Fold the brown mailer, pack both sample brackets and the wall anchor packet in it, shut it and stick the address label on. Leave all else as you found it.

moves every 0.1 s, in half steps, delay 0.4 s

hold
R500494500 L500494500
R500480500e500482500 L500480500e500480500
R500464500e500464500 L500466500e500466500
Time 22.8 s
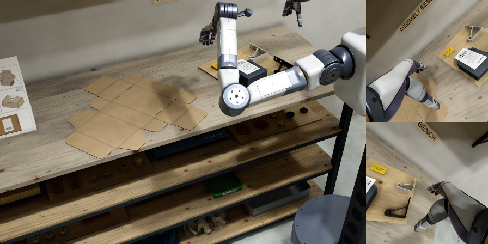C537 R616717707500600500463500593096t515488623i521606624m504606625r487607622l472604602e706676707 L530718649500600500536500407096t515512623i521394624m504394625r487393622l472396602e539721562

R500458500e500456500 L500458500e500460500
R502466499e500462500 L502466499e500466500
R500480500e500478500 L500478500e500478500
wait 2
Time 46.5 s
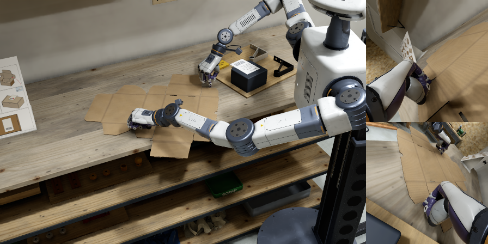C537 R525779677499600500425499433000t521544580i517549625m507543574r490540566l478538560e610690712 L447780604455587519580549465000t521456580i517451625m506457574r490460566l478461560e544733527

R504482502 L504452492i500501500e486478464
R491460508i500499500 L513430491499504498500i501504499e479466451
R487444506i501496499 L526422495498508497500e480458448
R479440504500498500500i501495499 L538444503493518493500e483456453
R467446505498496501500 L544474509489528491500e484456462
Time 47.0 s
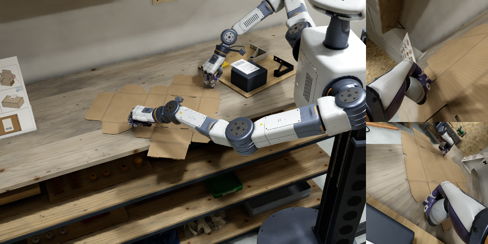C537 R529778675499600500425500434000t521544580i516553626m507543574r490540566l478538560e613688711 L448777605455587519580548465000t521456580i517449626m506457574r490460566l478461560e544733528

R448466506498494501500 L547498512485534488500e488462472
R435486507497492502500 L544508512485534488500e494470477
R427500506497488502500 L545512513487534487500e496478486
R426506504497488502500 L545510513487534487500e496480493
R426510504497488502500 L547508517485534488500e496476498
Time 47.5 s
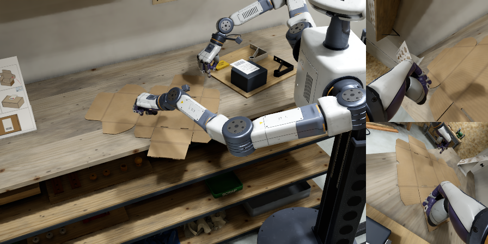C537 R523765676499600499426499432000t521544580i517548625m507543574r490540566l478538560e615688711 L457763605462590520576543451000t521456580i518452624m506457574r490460566l478461560e539723516

R426510504497488502500 L547508517485534488500e495472503
R426510504498488504500 L547510517484534487500e498484508
R427510503496488505500 L546508515487534487500e498490511
R427510503496488505500 L548508514487534487500e498498516
R426508504498488504500 L545508513485534488500
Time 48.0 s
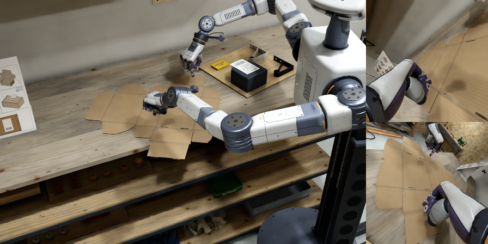C537 R505765678497600496434495425000t521544580i517548625m507543574r490540566l478538560e599697712 L469766609477596517560528425000t521456580i518452624m506457574r490460566l478461560e538716513

R427508506498488504500 L546510515485534488500
R427510506497488502500 L547510517485536488500
R427510506497490502500 L546510515487534487500
R430508503498490504500 L546508515487532487500
R455506501 L527504508490520492500
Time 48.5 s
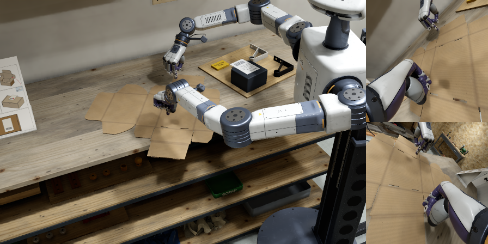C537 R485767679495600492443491418000t521544580i517548625m507543574r490540566l478538560e580706707 L482768612490599509536512408000t521456580i518452624m506457574r490460566l478461560e537714516

L509502503496508498500
R498498501500500500500
hold
R500500500
hold
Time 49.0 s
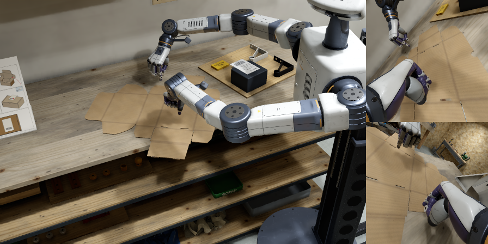C537 R470770679494599489450488414000t521544580i517548625m507543574r490540566l478538560e562714697 L492770615500600500513500401000t521456580i518452624m506457574r490460566l478461560e538715523

L500500500
Li499499500
Lt500500508i499491503
Lt498507527i497472504
Lt496530542i497458503
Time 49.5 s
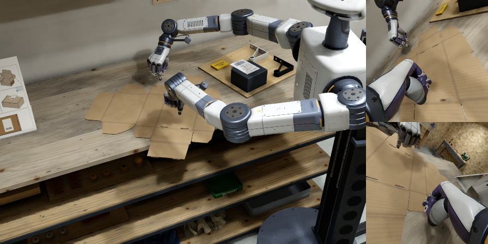C537 R470769680494599489450487414000t521544580i517548625m507543574r490540566l478538560e561714697 L492770615500600500513500401000t521456580i518452624m506457574r490460566l478461560e538716524

Lt495553534i499452498l501500500
Lt496548516
Lt498527501i500479495
Lt499510498
Li500496499
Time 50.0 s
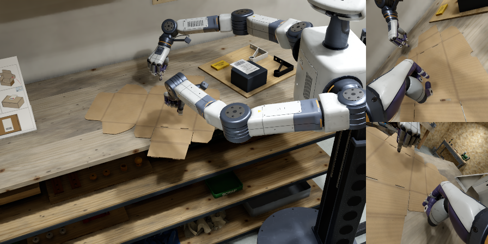C537 R470769680494599489450487414000t521544580i517548625m507543574r490540566l478538560e561714697 L492770615500600500513500401017t518472617i515423629m506457574r490460566l478461560e538715524

hold
hold
Rt500500502i499503501
Rt499498518i498517504
Rt497481538i497537503
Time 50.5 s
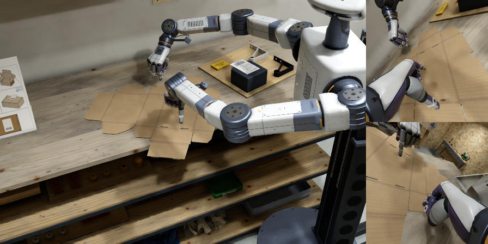C537 R470769680494599489450487414000t521544580i517548625m507543574r490540566l478538560e561714697 L492770615500600500513500401070t515511623i515395624m506457574r490460566l479461560e538715524

Rt496458540i499544500
Rt496448524i500541495l501501500
Rt498463507
Rt499482499i500515496
Rt499493498
hold
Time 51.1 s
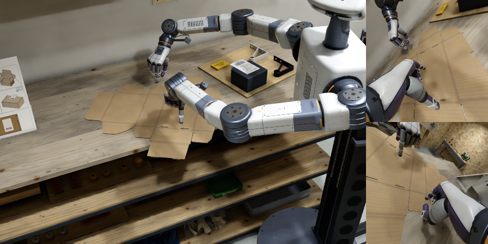C537 R470769680494599489450487414018t518528617i515579629m507543574r490540566l478538560e561714697 L492770615500600500513500401071t515512623i515395624m506457574r490460566l479461560e538715524

hold
R499502498t500514501i500488501 L499504498t500489501i500516501
R497506499t500516500 L499510498i500516500
R497508499t500515497i500488500 L497512499t500487501i500514496
R497508499t500510491i500488489 L498512501t501490496i501513482
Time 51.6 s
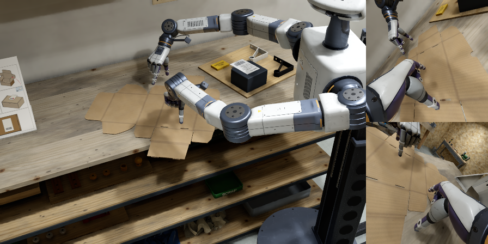C537 R470769680494599489450487414070t515488623i515605624m507543574r490540566l479539560e561714697 L492770615500600500513500401071t515512623i515395624m506457574r490460566l479461560e538715524

R497506499501498502500t501512484i501487483 L498512501t500489489i501511484
R497506499t501509489i500491489 L499514498t501488483i500503492
R497506499t500507498i501494498m500500499r500500498l500500499 L499512498500498500500t501491489i500500499
R497508499t500501497i500499497m499500500r500500499 L499512498t500494501i501507497m500500498r500500499l500500498
R497508499t500506498i501494497m500500499r500500499 L497512499t499502502i500502497m500499500r500499500l500500499
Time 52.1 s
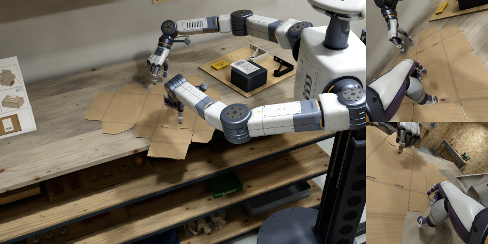C537 R469771679494599489450487414043t515507620i515587623m507543574r490540566l479539560e561714696 L491772615500600500513500401045t515497624i515416619m506457574r490460566l479461560e538717524

R497506499t501514495i502487495m500500497r500500497l501500497 L497512499t499500499i500501500m500499500r500499500
R497506499t501520494i503482493 L497512499t500500495i499497501m500500501r500500501l501500501
R497506499t500494499i499506499m500500502r500500502l500500501 L499512498t500499495i500498500
R497508499m500500503r500500502l500500502 L500512500
R499506498r500500502 L498514501t500500498
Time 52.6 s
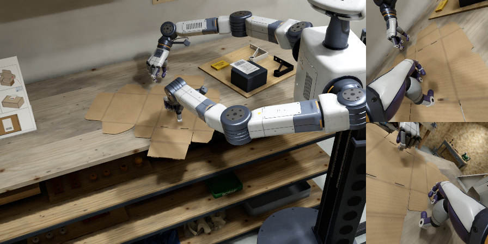C537 R469772679493599489451487414027t516517609i516576609m506543574r490540565l478539559e560715695 L491775615500600500514500401028t516484613i517426607m506456573r490460566l478461559e539719525

R499504498r500500501l500500501 L498522501e502504506
L499532498
L500536500
L500536500
R498502501 L502534499
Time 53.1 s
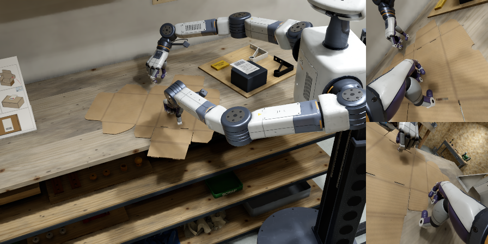C537 R468774679493599489451487414027t516518607i516576608m506543574r490540565l479539559e559716694 L491779615500600500514500401030t516484607i516422607m506456574r490460567l479461560e539720525

R495506503499498498500
hold
Lt501501501i500501502
hold
hold
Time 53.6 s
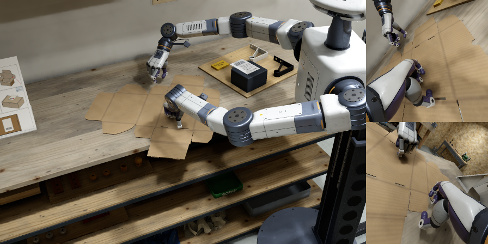C537 R469773678493599490451487414029t516516607i516577608m506543574r490540566l478539559e559716694 L491782615499600500515501401029t515483606i516421606m506456574r490460567l479461560e540722527

Lt502502501
R491508504
R490510507 Li500501503
L500534500
hold
R494506502 Li499499502
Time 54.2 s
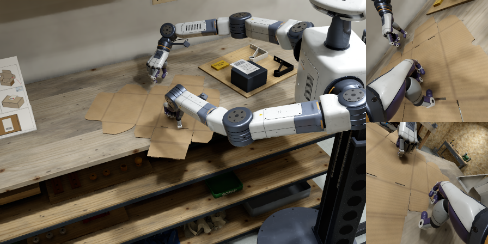C537 R469774679493599489451487413029t516516607i516577608m506543574r490540566l478539559e558716694 L491782615499600500515500401029t515484607i516422607m506456574r490460567l479461560e540722527

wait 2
R495516503
R494534502 Lt502500500
R494546502 Li499498502
R494546502e491512489
R493536497
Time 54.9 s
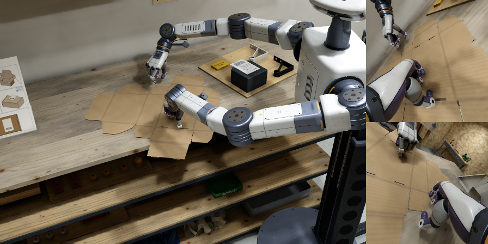C537 R468774679493599489452487413029t516516607i516577608m506543574r490540566l478539559e557717693 L491782615499600500514500401030t516484607i516423607m506456574r490460567l479461560e540722527

R492520491 Li499498503
R492514484
R492514481
R493512486
R494512492
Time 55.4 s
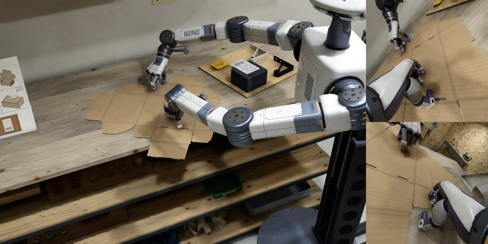C537 R468782679493599489451487414029t516516607i516577608m506543574r490540566l478539559e556720691 L491782615499600500514501401029t516484607i516422607m506456574r490460567l479461560e540722527

Lt503501500
Rt501501499
R494510494t501502499
R495506496t502502499
R494500494501500497500 Li499497503
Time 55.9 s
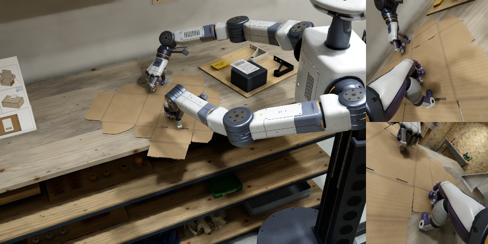C537 R467782676493599490451488413030t515515607i516577608m506543574r490540566l478539559e556720691 L491782615499600501514501401029t515484607i516423607m506456574r490460567l479461560e540722527

R493494493503500498500t503502499
R491486489508500494500
R491480487513500491500
R491476479518500488500t504503499
R491478472520500487500t504503498
R491480468522500486500 Li499496503
R488482464522500486500
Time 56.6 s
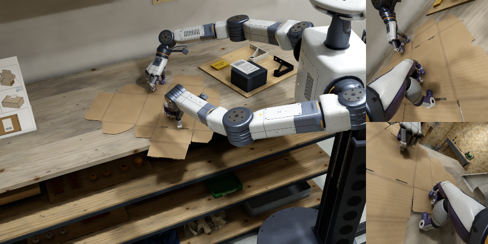C537 R467780676495600493451492413030t514515607i516577608m506543574r490540566l478539559e556718692 L491782615499600500514501401030t516484607i516423607m506456574r490460567l479461560e540722527

R493488486510500493500
R500498522491500504500t505503498
R503528544476502511500
R502560547471502514500t500499500e517532508 Lt503501501
R498568518474500515500t498498501
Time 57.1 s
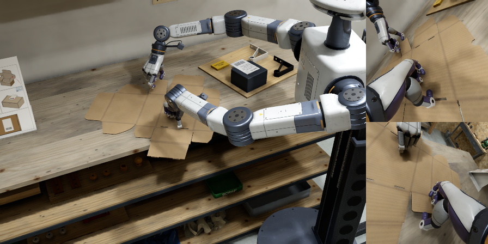C537 R467773673506599512452513413030t514515607i516577608m506543574r490540566l478539559e552712690 L491782615499600500514501401030t516484607i516423607m506456574r490460567l479461560e540722527

R492546484479500512500t497497501 Li499496504
R489510469486500507500
R492482477
R491464475
R488454460 Lt503501500
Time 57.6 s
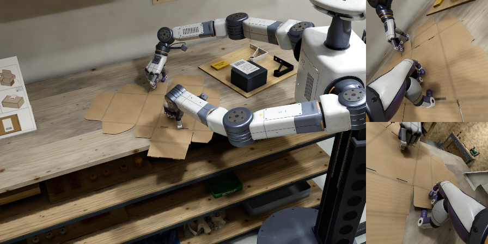C537 R468780678497600496451495413028t518518606i516577608m506543574r490540566l478539559e555717691 L491782615499600501514501401029t516484607i516422607m506456574r490460567l479461560e540722527

R485458445
R483470435
R483492427t500501500
R482510423e484498487
R483530432 Li498495503
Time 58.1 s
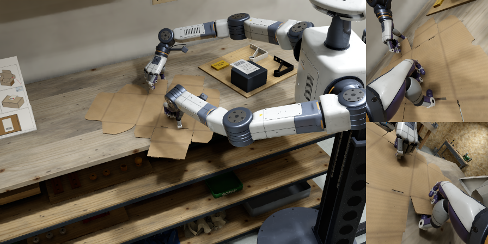C537 R466775669493599489452488413030t516516607i516577608m506543574r490540566l478539559e557717693 L491782615499600501514501401029t516484607i516422607m506456574r490460567l479461560e540722527

R484544443
R488554460
R489556473 Lt504502500
R492542488
hold
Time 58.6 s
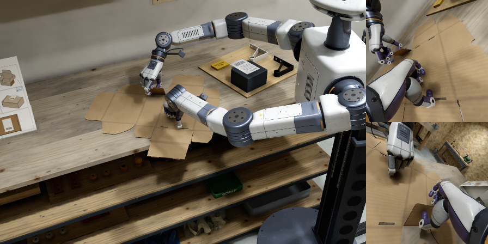C537 R463772651494599490452488413029t516516607i516577608m506543574r490540566l478539559e553715690 L491782615499600501514501401029t516484607i516422607m506456574r490460567l479461560e540722527

Rt501499500
R494520499
R496498508
R498462523t502498500
R501432545 Li498495504
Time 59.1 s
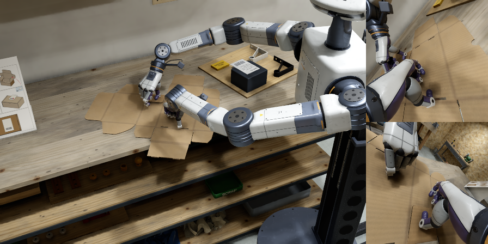C537 R462780644493599490451488414028t515517607i516577608m506543574r490540566l478539559e551719687 L491782615499600501514501401029t516484607i516422607m506456574r490460567l479461560e540722527

R506426563e522462529 Lt504502501
R509438575t499500500e523462528
R513450585
R527470588499494498500
R543492589499488498500 Lt503502500
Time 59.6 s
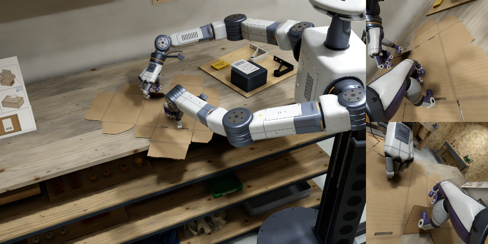C537 R463770650493599490452488413029t517516607i516577608m506543574r490540566l478539559e553716690 L491782615499600501514501401029t516484607i516422607m506456574r490460567l479461560e540722527

R554510589500486500500
R559516588500486500500 Li498494503
R560518587501484497500
R559516585501484497500
R560524580499484498500
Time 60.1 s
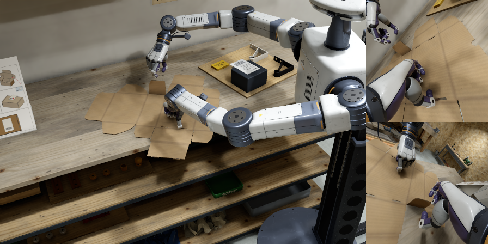C537 R472760671494599489456487411029t516516607i516577608m506543574r490540566l478539559e561710697 L491782615499600501514501401030t516484607i516423608m506456574r490460567l479461560e540722527

R562538572499484498500 Lt503502501
R568554558499482498500
R568566544501480497500 Li498493503
R549556527502484499500
R521532513 Lt502502501
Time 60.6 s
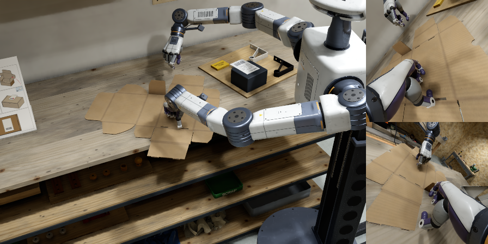C537 R489764692495599488469487406029t516516607i516577608m506543574r490540566l478539559e571709703 L491782615499600501514501401030t516484607i516423607m506456574r490460567l479461560e540722527

R499512503499498498500
hold
R494504502
R495508503
R494524502
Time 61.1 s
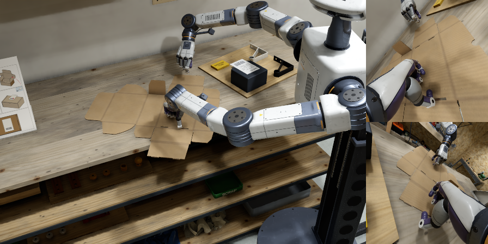C537 R502774699496599488480488403029t516516607i516577608m506543574r490540566l478539559e578710706 L491782615499600501514501401030t516484607i516423607m506456574r490460567l479461560e540722527

R493542500e491506494 Lt501502501
R494548502 Li498492503
R494542502
R494528494
R491514487
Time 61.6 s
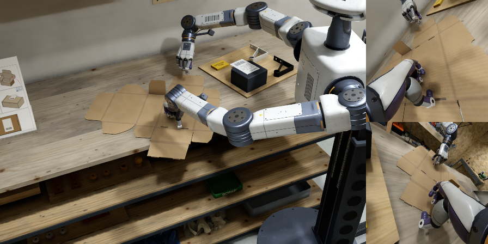C537 R502777699497599488480487403029t516516607i516577608m506543574r490540566l478539559e577711706 L491782615499600501514501401030t516484607i516423607m506456574r490460567l479461560e540722527

R492514481
R492514481 Lt501502501
hold
Lt500502501
Rt501500500
